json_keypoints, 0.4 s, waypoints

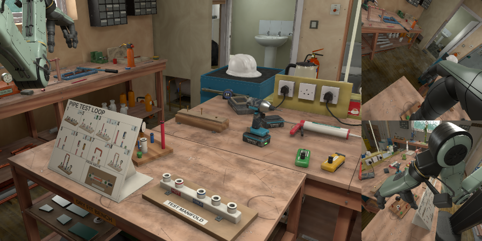R 661 273 1323, 0 0 -100, 100 1 0, 114, tips 20 -12 148, 30 120 150, 8 123 150, -13 48 80. Base. Camera -436 -675 1516, 87 33 -37, 35 -94 -2
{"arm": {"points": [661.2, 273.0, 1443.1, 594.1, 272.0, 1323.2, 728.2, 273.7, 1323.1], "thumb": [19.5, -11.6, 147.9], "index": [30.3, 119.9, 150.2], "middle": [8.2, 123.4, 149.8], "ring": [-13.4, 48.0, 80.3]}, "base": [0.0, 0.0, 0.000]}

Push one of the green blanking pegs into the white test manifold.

{"arm": {"points": [675.1, 252.5, 1383.7, 620.9, 240.1, 1264.8, 725.5, 259.9, 1262.7], "thumb": [19.5, 0.9, 149.2], "index": [30.2, 103.2, 149.9], "middle": [8.2, 105.9, 149.8], "ring": [-13.6, 47.4, 80.5]}, "base": [-0.1, 0.0, 0.000]}
